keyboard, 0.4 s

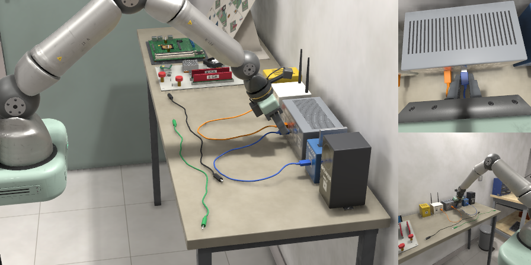R 215 838 1638, 48 88 8, 16 0 -99, 16. Base. Camera 893, -1 46 89, 100 2 0

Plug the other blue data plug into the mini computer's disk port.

> d14 w2 x16
